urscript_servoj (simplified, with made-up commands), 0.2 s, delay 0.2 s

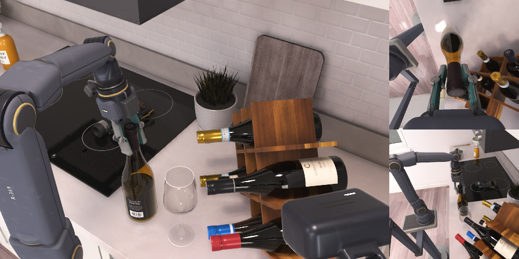R joints -22 -5 -6 112 -13 75 -61, 399 29 259, 3 -21 -98, 98 -16 6, 32. Camera -125 -418 863, 67 37 -64, 48 -88 0
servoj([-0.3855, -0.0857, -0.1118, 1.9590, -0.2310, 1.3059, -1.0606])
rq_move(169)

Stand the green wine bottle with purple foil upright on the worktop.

servoj([-0.3829, -0.0776, -0.1122, 1.9901, -0.2316, 1.2694, -1.0547])
rq_move(255)
